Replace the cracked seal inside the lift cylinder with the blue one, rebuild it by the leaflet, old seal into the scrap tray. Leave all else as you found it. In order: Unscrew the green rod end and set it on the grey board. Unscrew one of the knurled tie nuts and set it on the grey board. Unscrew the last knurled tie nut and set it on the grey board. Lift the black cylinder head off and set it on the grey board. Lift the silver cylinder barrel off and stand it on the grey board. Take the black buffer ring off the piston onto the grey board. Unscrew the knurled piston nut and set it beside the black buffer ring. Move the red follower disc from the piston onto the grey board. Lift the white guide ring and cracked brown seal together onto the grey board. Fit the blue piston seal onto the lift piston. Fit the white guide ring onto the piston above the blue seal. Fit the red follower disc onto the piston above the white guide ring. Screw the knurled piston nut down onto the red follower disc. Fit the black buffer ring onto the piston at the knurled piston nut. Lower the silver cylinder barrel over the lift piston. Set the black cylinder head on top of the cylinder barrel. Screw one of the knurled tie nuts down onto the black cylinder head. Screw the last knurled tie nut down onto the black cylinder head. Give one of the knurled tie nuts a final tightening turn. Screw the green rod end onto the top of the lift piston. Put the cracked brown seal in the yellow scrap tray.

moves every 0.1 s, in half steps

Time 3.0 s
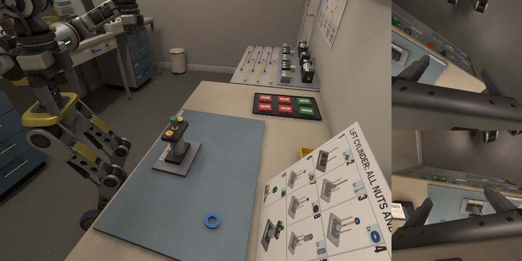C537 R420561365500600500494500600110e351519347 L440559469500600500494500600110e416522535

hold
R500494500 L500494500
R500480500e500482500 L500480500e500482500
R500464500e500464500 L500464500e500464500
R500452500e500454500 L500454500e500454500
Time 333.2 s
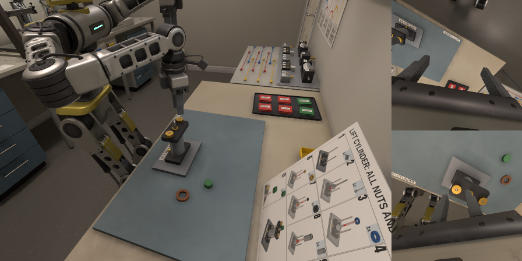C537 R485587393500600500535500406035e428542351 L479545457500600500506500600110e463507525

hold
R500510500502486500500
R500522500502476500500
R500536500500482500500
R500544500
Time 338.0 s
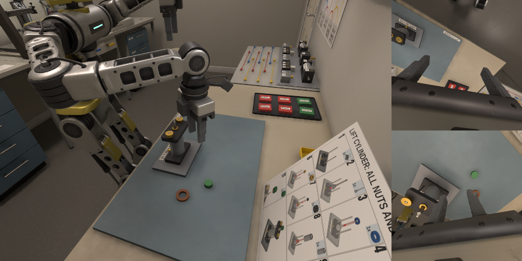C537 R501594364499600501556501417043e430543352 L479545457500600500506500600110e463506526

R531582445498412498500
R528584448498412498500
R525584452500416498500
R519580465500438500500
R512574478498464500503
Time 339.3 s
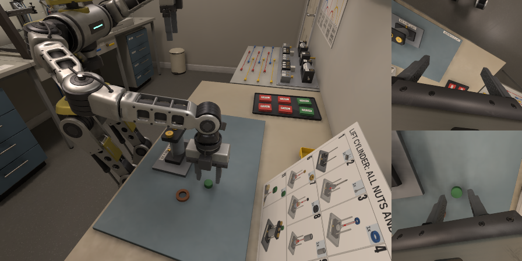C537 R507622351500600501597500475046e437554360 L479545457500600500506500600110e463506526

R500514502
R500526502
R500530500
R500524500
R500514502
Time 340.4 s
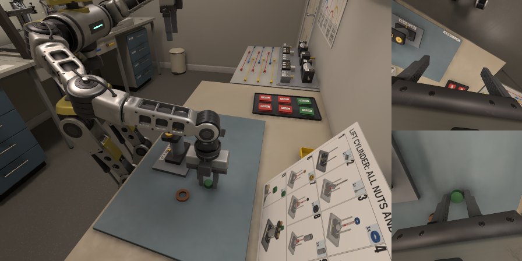C537 R507628351500600500597500475033e438556361 L479545457500600500506500600110e463506526

hold
R500500502500500500467
hold
hold
hold
R500498500
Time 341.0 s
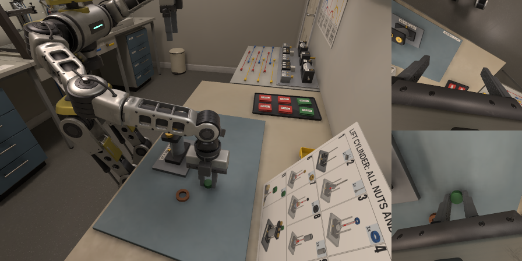C537 R507628351500600500597500475025e438556361 L479545457500600500506500600110e463506526

R500488500
R500476500
R500466502
R495460505500496500500
R487452514500478500500
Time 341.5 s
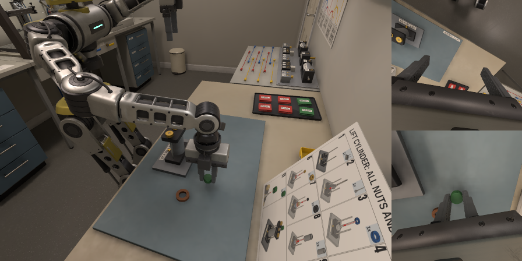C537 R507621352500600500597500476025e436553359 L479545457500600500506500600110e463506526

R481446525502456500500
R473442536502434502500
R465438546500420502500e467466469
R460434551500414500500
R458434551502414500500
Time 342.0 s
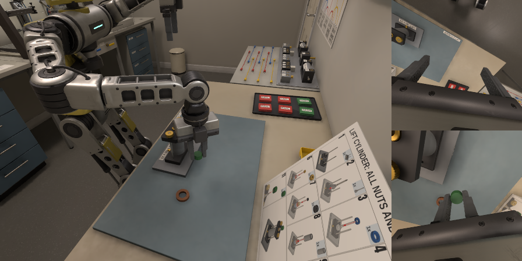C537 R499605362501600500593500535025e428546351 L479545457500600500506500600110e463506526

R458434551502414502500
R460434550500414502500
R460434551500414502500
R460436551502414502500
R463440548502418500500
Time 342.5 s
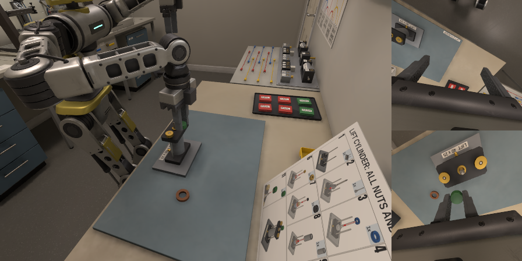C537 R489589374500600500547500588025e423540347 L479545457500600500506500600110e463506525

R467448545502424500500
R475478534500442502500
R481510523500460502500
R490526512500480500500
R497526504
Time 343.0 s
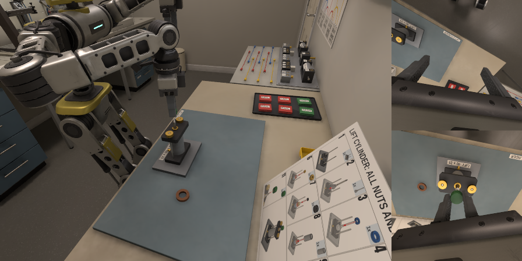C537 R482584384500600500494500600025e421539347 L479545457500600500506500600110e463506525

R500516500
hold
hold
hold
R500508502500498500500
R499514504
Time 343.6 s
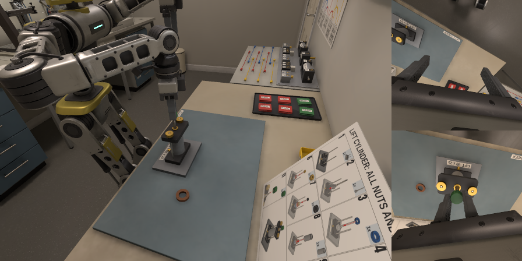C537 R482586384500600500494500600025e421540346 L479545457500600500506500600110e463506526

R500516502
R502512500
R502508500
R500502500
hold
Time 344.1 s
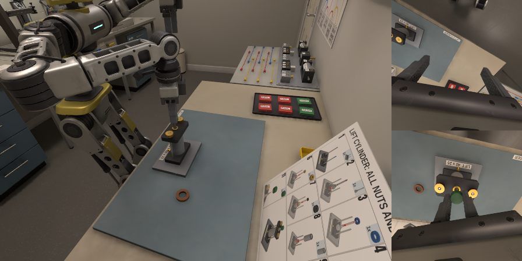C537 R482589384500600500493500600025e421541347 L479545457500600500506500600110e463506526

hold
R500502500
R500506500500508500500
R500506500500546500500
R500502500500588500500
R500502500500608500500e500498500
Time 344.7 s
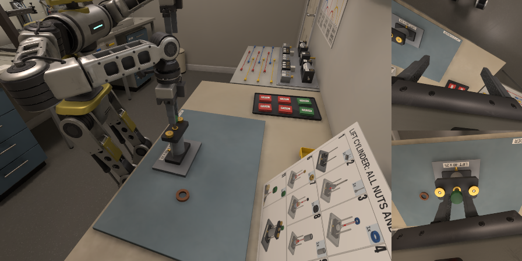C537 R482590384500600500526500597025e421542347 L479545457500600500506500600110e463506526

R500502500500612500500
R500502500500614500500
R500502500500614500500
R500502500500614500500
R500502500500614500500e502494500
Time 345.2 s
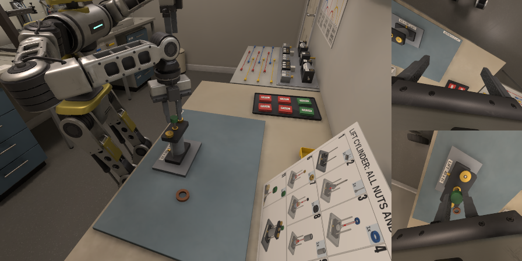C537 R482590384500600500596500526025e421542347 L479545457500600500506500600110e463506526

R500502500500614500500
R500502500500612500500
R500502500500612500500
R500502500500614500500
R500502500500614500500
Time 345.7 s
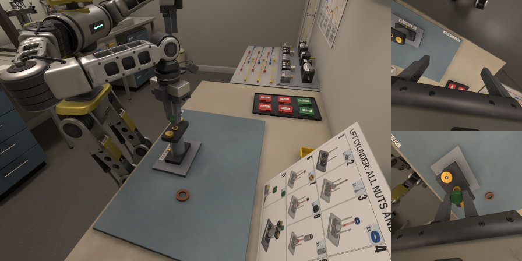C537 R482590384500600500571500430025e421542347 L479545457500600500506500600110e463506526

R500502500500614500500
R500502500500614500500
R500502500500614500500
R500502500500612500500e500498500
R500502500500612500500
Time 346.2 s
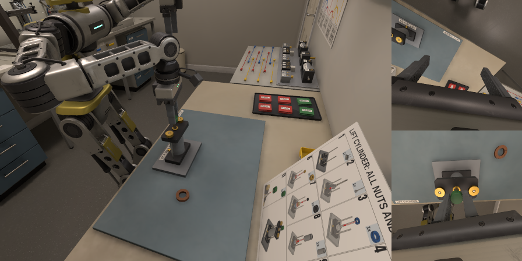C537 R482590384500600500475500403025e421542347 L479545457500600500506500600110e463506525

R500502500500614500500
R500502500500614500500
R500502500500614500500
R500502500500614500500
R500502500500614500500e502494500
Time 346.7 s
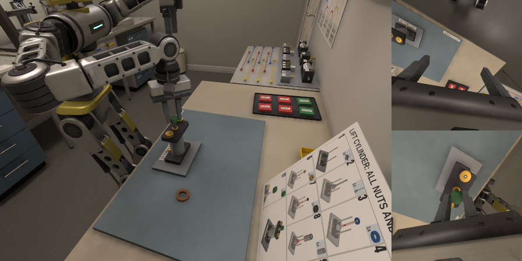C537 R482590384500600500404500474025e421543347 L479545457500600500506500600110e463506526

R500502500500606500500
R500502500500566500500
R500502500500524500500
hold
hold
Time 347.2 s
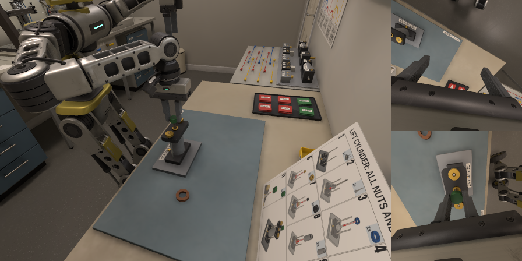C537 R482590384500600500403500524025e421542347 L479545457500600500506500600110e463506525

R500502500500500500514
hold
hold
hold
R500498500500492500500
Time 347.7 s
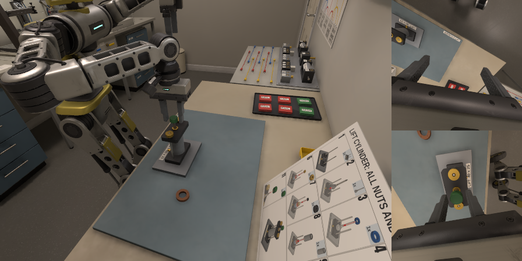C537 R482591384500600500403500524039e421542346 L479545457500600500506500600110e463506525

R500498500500454500500
R500498500500412500500
R500500498500390500500
R500500498500386500500
R500500500500388500500
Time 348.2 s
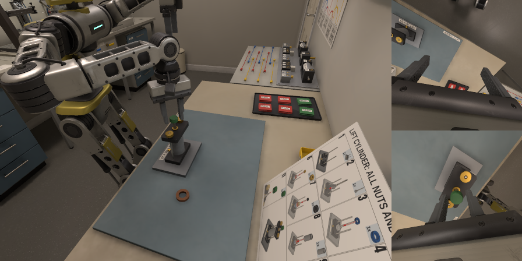C537 R482590384500600500408500461039e421542346 L479545457500600500506500600110e463506525

R500500500500388500500
R500500500500388500500
R500500500500388500500
R500500500500386500500e502490500
R500500500500386500500
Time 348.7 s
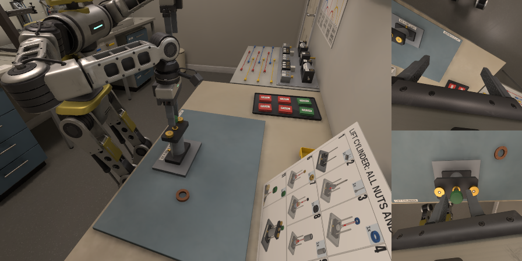C537 R482590384500600500498500400039e421542346 L479545457500600500506500600110e463506525

R500500500500388500500
R500500500500388500500
R500500500500388500500
R500500500500386500500
R500500500500386500500
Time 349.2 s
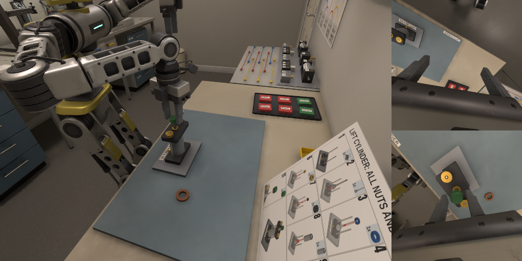C537 R482590384500600500585500447039e421542346 L479545457500600500506500600110e463506526

R500500500500388500500
R500500500500388500500
R500500500500388500500
R500500500500388500500e502490500
R500500500500386500500
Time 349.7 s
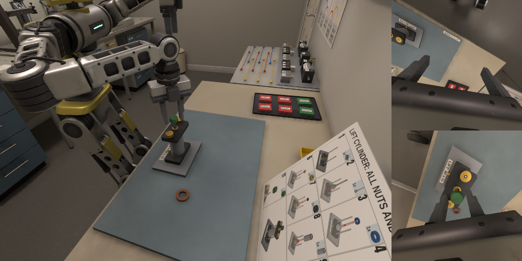C537 R482590384500600500593500537039e421541346 L479545457500600500506500600110e463506526

R500498500500386500500
R500500500500388500500
R500500500500388500500
R500500500500394500500
R500500500500430502500
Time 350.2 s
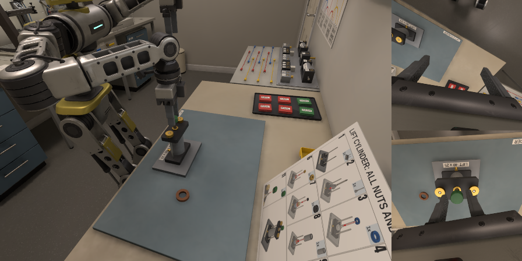C537 R482590384500600500506500600039e421541346 L479545457500600500506500600110e463506526

R500500500500470502461
R500500500500492500500
hold
hold
R500500500500508500500
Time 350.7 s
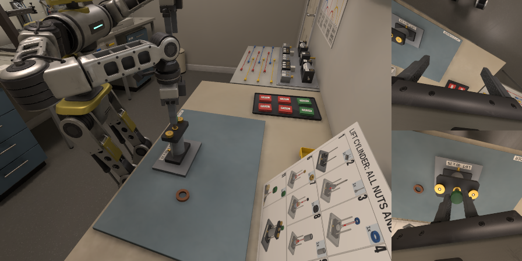C537 R482590384500600500492500600024e421541346 L479545457500600500506500600110e463506526

R500500500500548500500
R500500500500590500500
R500500500500610500500
R500500500500612500500
R500500500500612500500e500498500
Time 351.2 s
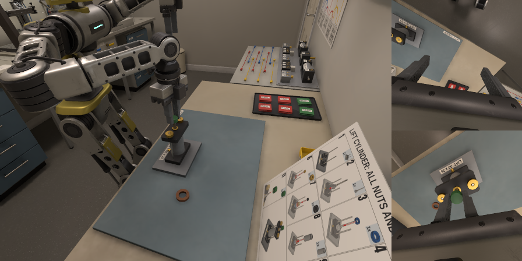C537 R482590384500600500562500578024e421542347 L479545457500600500506500600110e463506526

R500500500500614500500
R500500500500614500500
R500500500500614500500
R500500500498614500500
R500500500500614500500e502494500
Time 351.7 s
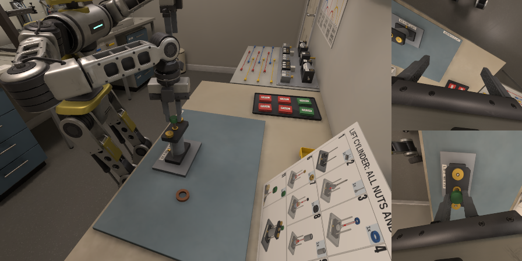C537 R482590384500600500599500485024e421542347 L479545457500600500506500600110e463506526

R500500500500612500500
R500500498500612500500
R500500500500614502500
R500500500500614502500
R498500500500614500500
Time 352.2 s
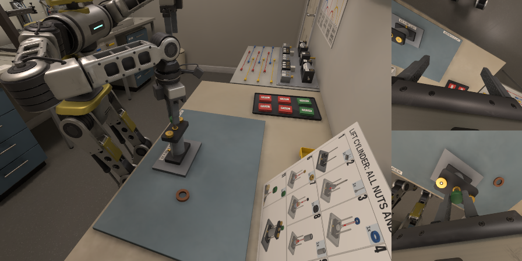C537 R482590384500600500537500407024e421542347 L479545457500600500506500600110e463506526

R498500500500614500500
R500500500500614502500
R500500500500614502500
R500500500500614500500e500496500
R498500500500612500500
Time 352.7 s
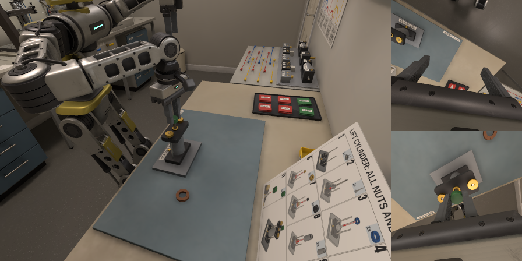C537 R482590384500600500437500422024e421542347 L479545457500600500506500600110e463506525

R500500500500612500500
R500500500500614502500
R500500500500614500500
R500500500500606500500
R500500500500568500500
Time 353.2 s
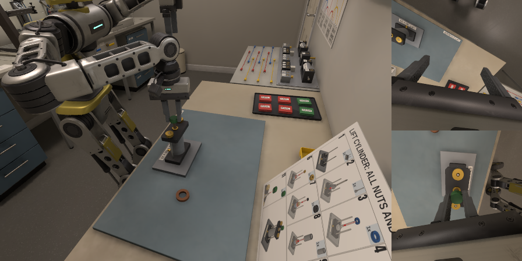C537 R482590384500600500401500513024e421543347 L479545457500600500506500600110e463506526

hold
hold
hold
R500500500500500500514
hold
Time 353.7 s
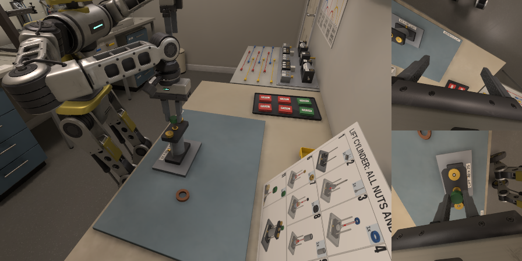C537 R482590384500600500403500524038e421543347 L479545457500600500506500600110e463506526

hold
hold
R500500500500476500500
R500500500500430500500e498490498
R500500500500398500500
